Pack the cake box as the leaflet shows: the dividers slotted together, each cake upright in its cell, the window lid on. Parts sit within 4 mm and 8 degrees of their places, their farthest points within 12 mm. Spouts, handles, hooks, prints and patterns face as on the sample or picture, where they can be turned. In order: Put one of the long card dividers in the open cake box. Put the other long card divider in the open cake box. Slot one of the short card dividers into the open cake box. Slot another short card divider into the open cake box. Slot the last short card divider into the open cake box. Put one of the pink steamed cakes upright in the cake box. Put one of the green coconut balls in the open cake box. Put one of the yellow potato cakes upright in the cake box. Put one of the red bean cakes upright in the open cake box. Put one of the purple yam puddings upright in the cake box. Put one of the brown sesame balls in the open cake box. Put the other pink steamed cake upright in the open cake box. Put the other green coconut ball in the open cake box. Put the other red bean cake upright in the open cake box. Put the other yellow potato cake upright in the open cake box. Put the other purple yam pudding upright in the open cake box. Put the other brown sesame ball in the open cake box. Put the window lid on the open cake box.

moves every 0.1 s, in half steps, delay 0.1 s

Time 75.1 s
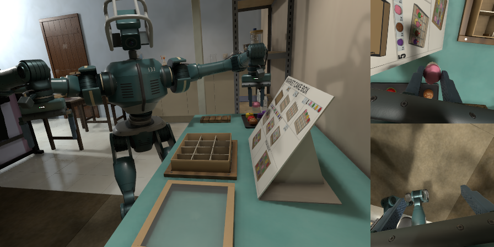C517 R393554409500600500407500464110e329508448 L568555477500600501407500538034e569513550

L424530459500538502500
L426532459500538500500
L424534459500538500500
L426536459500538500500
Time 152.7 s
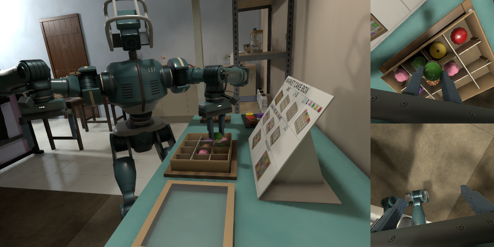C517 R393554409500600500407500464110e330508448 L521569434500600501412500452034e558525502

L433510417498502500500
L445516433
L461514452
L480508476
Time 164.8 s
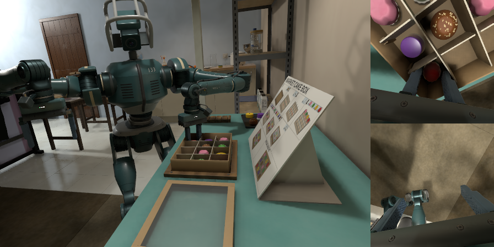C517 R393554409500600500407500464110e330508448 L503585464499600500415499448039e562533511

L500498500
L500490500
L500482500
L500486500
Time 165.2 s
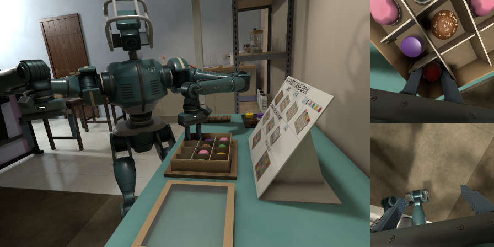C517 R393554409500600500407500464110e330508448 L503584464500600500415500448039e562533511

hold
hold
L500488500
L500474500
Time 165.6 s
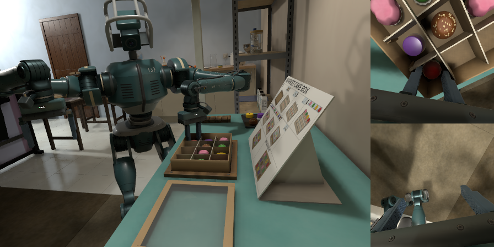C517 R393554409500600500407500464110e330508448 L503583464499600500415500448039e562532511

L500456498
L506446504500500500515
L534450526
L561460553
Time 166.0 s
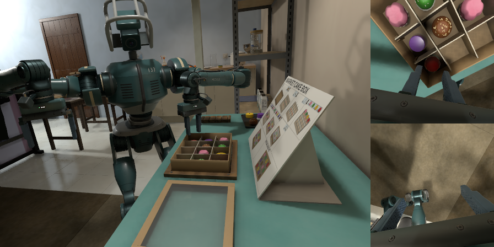C517 R393554409500600500407500464110e330508448 L504573465499600500415499448045e563529510

L577466567e531474606
L577466567
L579466567
L579468569500500498500
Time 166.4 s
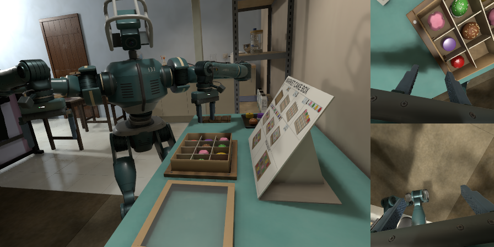C517 R393554409500600500407500464110e329508448 L520566479499600500415499448054e569524531

L577470569
L575474571
L575482577
L573490581
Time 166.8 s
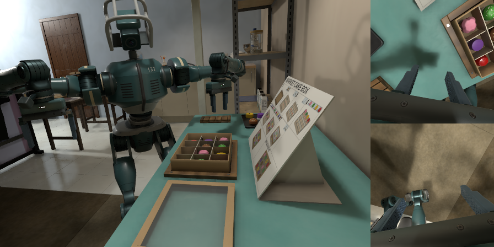C517 R393554409500600500407500464110e329508448 L536560494499600499415499448054e568521558

L567500585e453498617
L563508587
L557516591500500498500
L555522595
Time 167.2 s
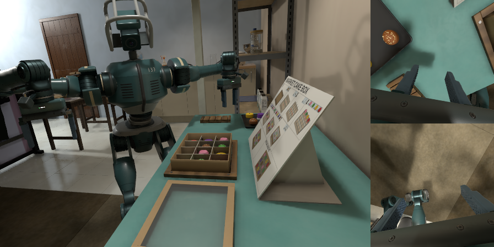C517 R393554409500600500407500464110e329508448 L550560512499600499415499447054e558520583

L551526593e423500581
L555526593502500498500e425502569
L559518587e435504553
L567512585e448500537
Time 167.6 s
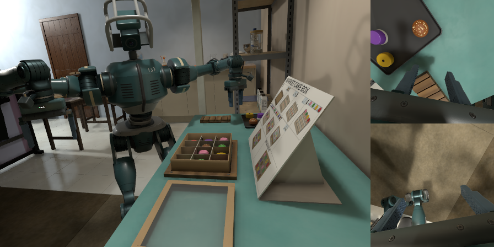C517 R393554409500600500407500464110e329508448 L561566532500600500415500447054e541520602

L573504579e462498526
L579502575e478500514
L575514565e490500506
L567532557e498506502
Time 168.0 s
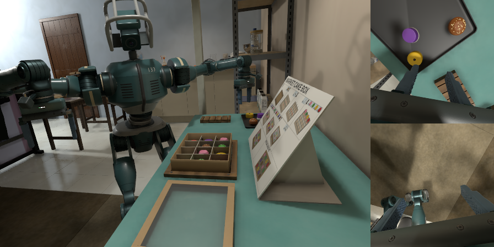C517 R393554409500600500407500464110e329508448 L577567549499600499415499447054e532520609

L542540534502500498500
L518542514
L504528502
hold
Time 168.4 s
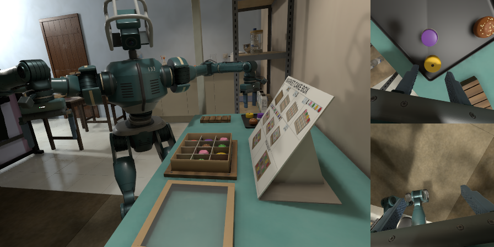C517 R393554409500600500407500464110e329508448 L584575555500600500415500447054e532521609

hold
hold
hold
L498514498
L496528498500500500497
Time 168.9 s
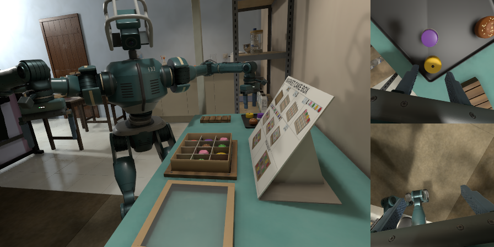C517 R393554409500600500407500464110e329508448 L584576555500600500415500447054e532521609

L496540500
L498544500
L498540500500500500497
L500532500e500510500
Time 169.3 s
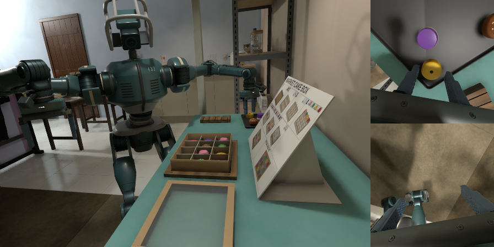C517 R393554409500600500407500464110e329508448 L584584555500600500415500447048e532521609

L500518500
L500506500
hold
L500500500500500500497
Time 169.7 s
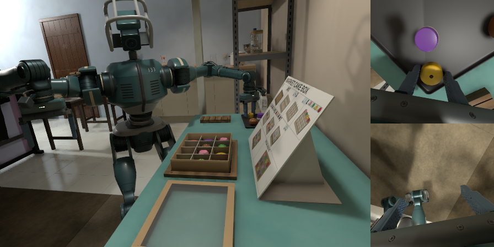C517 R393554409500600500407500464110e330508448 L584588555500600500415500447048e532522609

L500500500500500500496
hold
L500500500500500500497
hold
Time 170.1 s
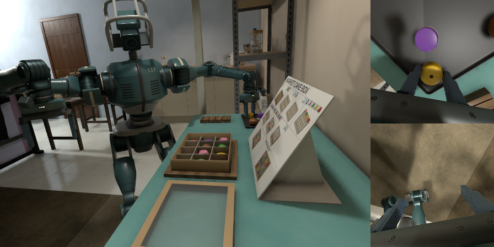C517 R393554409500600500407500464110e330508448 L584588555500600500415500447042e532522609

L500500500500500500497
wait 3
L500500500500500500497
L500500500500500500496
L500500500500500500508
hold
L500500500500500500508
hold
hold
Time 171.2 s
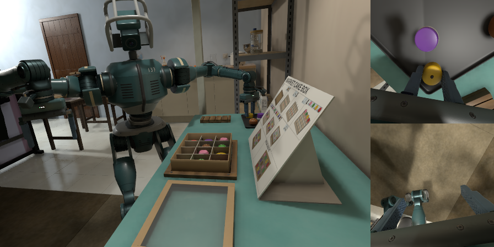C517 R393554409500600500407500464110e330508448 L584588555500600500415500448036e532522609

hold
L500498500
hold
hold
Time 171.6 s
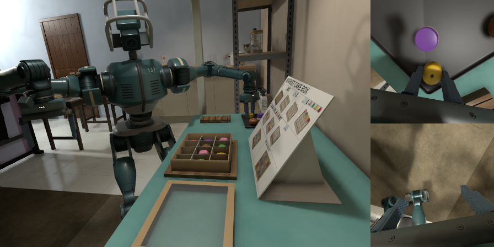C517 R393554409500600500407500464110e330508448 L584587555500600500415500448036e532522609

hold
L500498500
hold
hold
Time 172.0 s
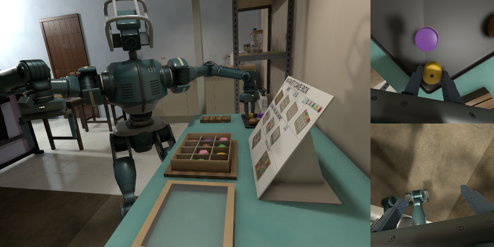C517 R393554409500600500407500464110e330508448 L584587555500600500415500448036e532522609

L500498500
hold
hold
hold
L500478500
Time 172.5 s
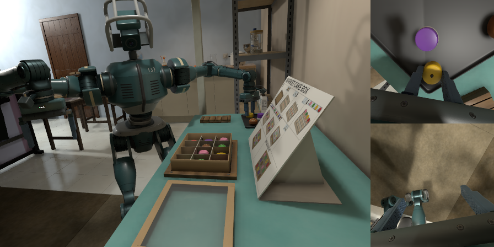C517 R393554409500600500407500464110e330508448 L584587555500600500415500448036e532522609

L500452498
L496432492
L488428480
L473448452500498500500e518500488
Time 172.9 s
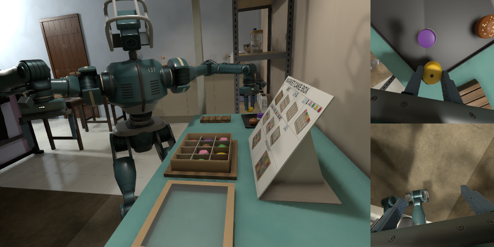C517 R393554409500600500407500464110e330508448 L583576554500600500415500447036e532521609

L457476421
L447492405
L445496405498498502500
L445498403
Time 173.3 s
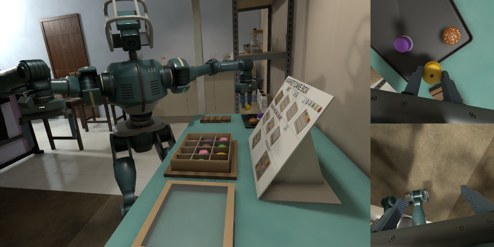C517 R393554409500600500407500464110e330509448 L574571537501600501415501447036e538520605

L445498403
L443498403500498502500
L443498405
L441500409
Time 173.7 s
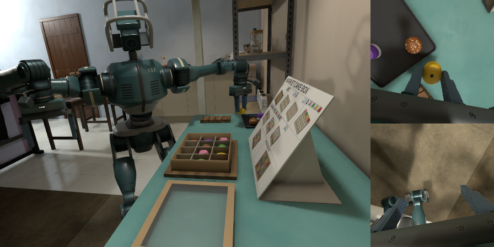C517 R393554409500600500407500464110e330509448 L562570517500600500416500445036e551519593

L437500411498498500500
L433498415
L429498415
L425500419500498502500e537506390
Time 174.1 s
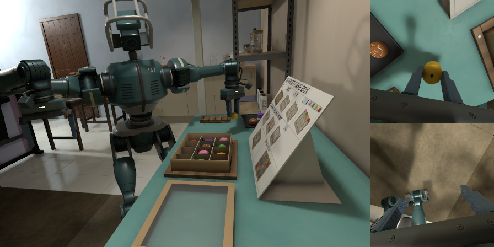C517 R393554409500600500407500464110e330509448 L549570498501600500417500445036e563521574

Re500496500 L423500423e529500386
L423500425
L423500425500498500500
L421500425
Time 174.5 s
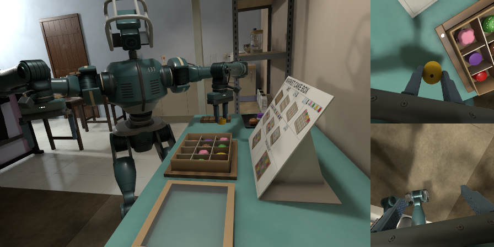C517 R393554409500600500407500464110e329508448 L532570482500600500417501444036e569522550

L421498423498498502500
L423498423498498502500e479496382
L421502425
L421506425
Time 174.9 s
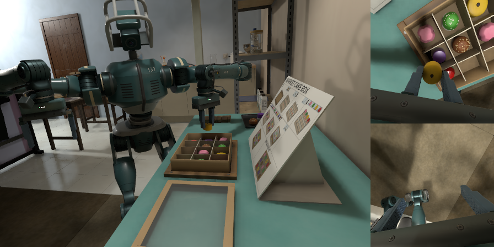C517 R393554409500600500407500464110e330508448 L516570465500600500418500442036e567522523

L425510427500498500500
L439512441
L456514457
L478510478
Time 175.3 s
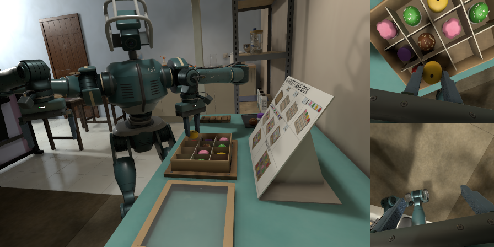C517 R393554409500600500407500464110e330508448 L501572451500600501419501442036e558523502

hold
hold
hold
hold
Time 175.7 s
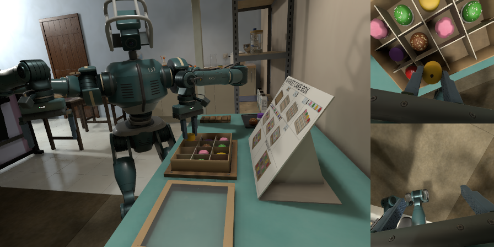C517 R393554409500600500407500463110e330508448 L499573450500600500419500442036e556524498

L500512500
L500524500500498498500
L500536502
L500540502
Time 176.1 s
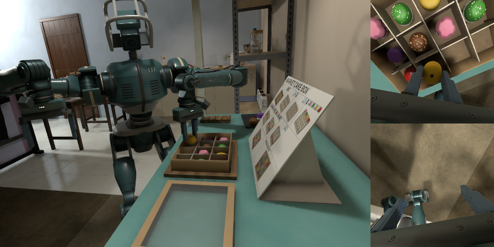C517 R393554409500600500407500464110e330508448 L499576450501600500419501441036e556525498

L500540500
L500538500
L500530500e500504500
L500522500500500500510e500500500
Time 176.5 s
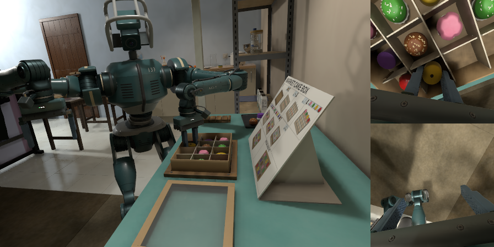C517 R393554409500600500407500464110e330508448 L499584450501600500419501441036e556529499

L500508500500500500507e500502500
L500502500
hold
L500498500
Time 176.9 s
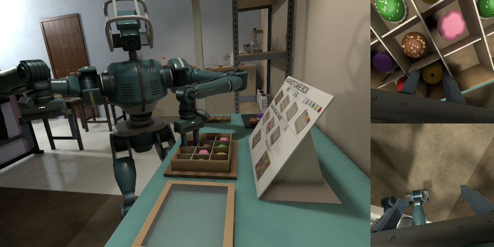C517 R393554409500600500407500464110e330509448 L499586450501600500419501441043e556530499

L500490500
L500484500
L500486500
hold
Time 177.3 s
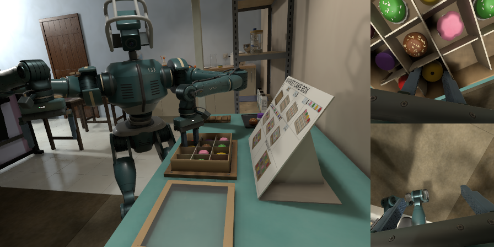C517 R393554409500600500407500464110e330509448 L499584450501600500419501441043e556529499

hold
hold
L500486500
L500470500
L500454498
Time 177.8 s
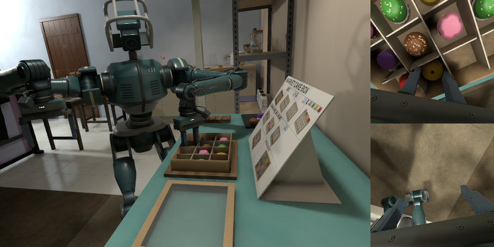C517 R393554409500600500407500464110e330509448 L499583450501600501419501441043e556528498

L504444504500500500512
L530448528
L559464559500502500500
L575482575
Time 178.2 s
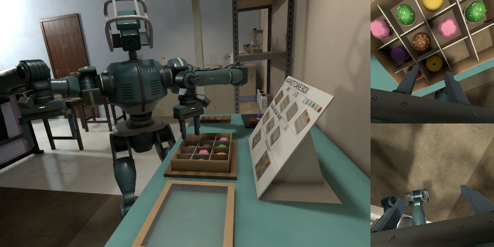C517 R393554408500600500407500464110e330509448 L502572452501600500419501441055e558524501

L579494577500502500500
L579500579e537492616
L581502579500502500500
L581502579
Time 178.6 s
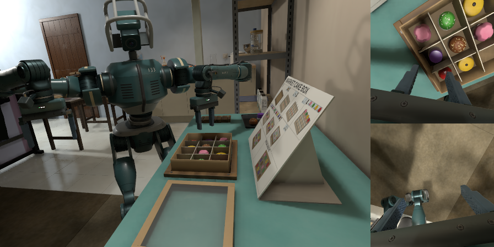C517 R393554409500600500407500464110e330508448 L518570468501600500418500442055e568522524

L579502577502502500500
L579500579
L579500577500502498500
L579502577500502498500
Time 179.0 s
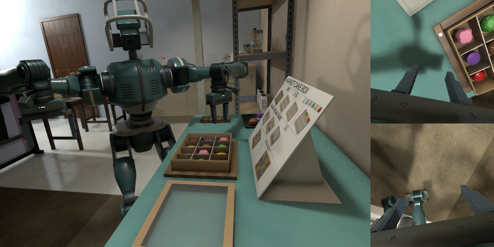C517 R393554409500600500407500464110e329508448 L535570485500600500418500443055e569522552

L581502577
L583500579
L579500579500502500500
L581502579e453500581
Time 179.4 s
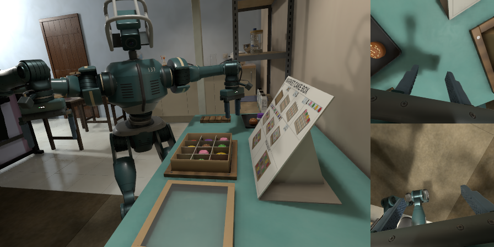C517 R393554409500600500407500464110e329508448 L552570502500600499417500444055e562521576

L581502577502502498500e455504569
L581500577502502498500e459502554
L581500579e461496546
L579502579500502498500e466500538
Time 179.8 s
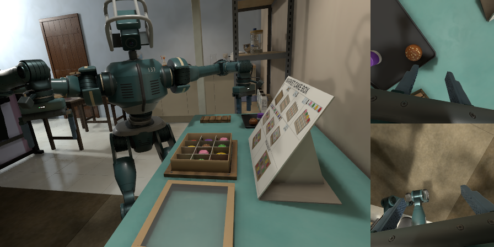C517 R393554409500600500407500464110e329508448 L569571519500600500416500445055e552520592

L579506579
L579512579502502500500
L575518573502502500500
L563520561
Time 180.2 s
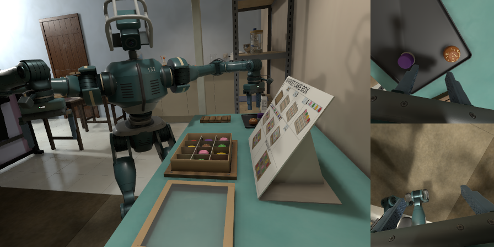C517 R393554409500600500407500464110e329508448 L586572535500600500416499446055e546520599

L545516545500502498500
L524510524
hold
hold
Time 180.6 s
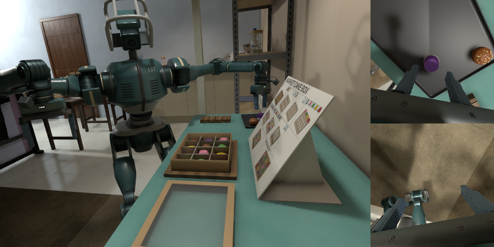C517 R393554409500600500407500464110e329508448 L596575545500600499415499447055e544519600

L500500498
hold
hold
L500500498
hold
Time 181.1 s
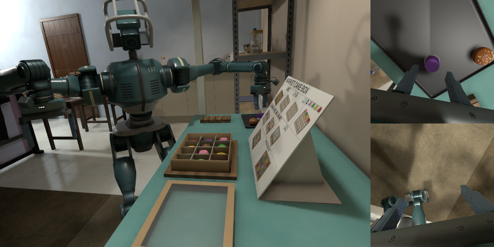C517 R393554409500600500407500464110e329508448 L596576545500600500415500447055e544519600

hold
hold
L502512500e502506498
L502524500500500500497e502510500
L500536500
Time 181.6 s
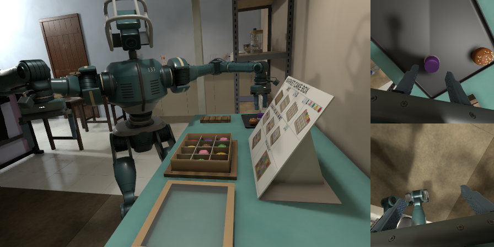C517 R393554409500600500407500464110e330508448 L596576545500600499415500447055e544520600

L500540498500500500496
L500540500
L500530500500500500497
L500516502
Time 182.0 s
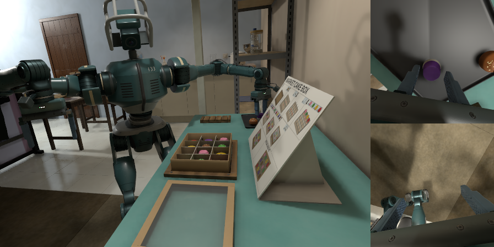C517 R393554409500600500407500464110e329508448 L597584545500600500415500447050e545520599

L500504500500500500497
L500500500
L500500500500500500497
hold
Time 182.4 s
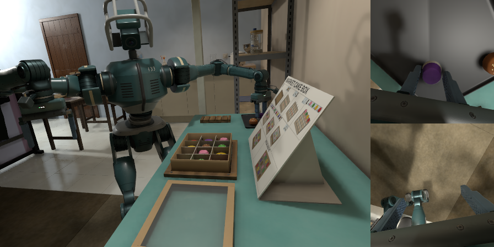C517 R393554409500600500407500464110e329508448 L596586545500600500415500447044e545520599

L500500500500500500497
hold
L500500500500500500497
hold
hold
